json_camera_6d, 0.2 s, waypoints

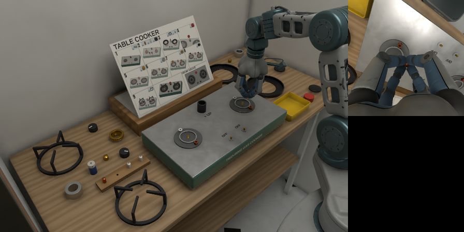R 283 -89 1136, 2 77 64, -91 28 -32, 6, tips 0 -11 156, 12 0 157, 0 14 157, -12 0 157. Base. Camera 832, -2 -77 -64
{"arm": {"position": [0.283, -0.089, 1.136], "rotation": [0.423, 0.573, -0.702, -0.906, 0.282, -0.315], "gripper": 0.006, "thumb": [0.000, -0.011, 0.156], "index": [0.012, 0.000, 0.157], "middle": [0.000, 0.014, 0.157], "ring": [-0.012, 0.000, 0.157]}, "base": [0.000, 0.000, 0.000]}

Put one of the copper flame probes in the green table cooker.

{"arm": {"position": [0.304, -0.097, 1.145], "rotation": [0.428, 0.568, -0.703, -0.904, 0.287, -0.318], "gripper": 0.000, "thumb": [0.000, 0.009, 0.144], "index": [-0.020, 0.000, 0.134], "middle": [0.000, -0.017, 0.135], "ring": [0.020, 0.000, 0.134]}, "base": [0.000, 0.000, 0.000]}
